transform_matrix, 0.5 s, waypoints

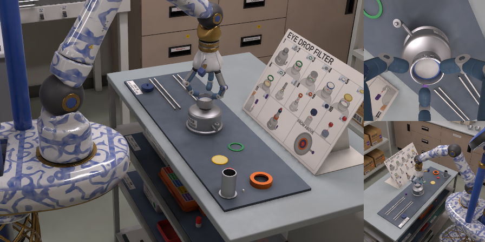R 480 188 125, 1 0 -100, -59 81 0, 47, tips 0 -31 133, 27 16 132, -28 16 133. Base. Camera 103 -1398 949, 16 86 -49, 98 -17 2
matrix: -0.809 -0.587 0.006 0.480 -0.588 0.809 -0.002 0.188 -0.004 -0.005 -1.000 0.125; gripper: 0.047; thumb: 0.000 -0.031 0.133; index: 0.027 0.016 0.132; middle: -0.028 0.016 0.133
base: 0.000 0.000 0.000

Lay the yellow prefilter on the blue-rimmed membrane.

matrix: -0.810 -0.587 0.003 0.481 -0.587 0.810 0.004 0.085 -0.005 0.002 -1.000 0.106; middle: -0.027 0.016 0.133
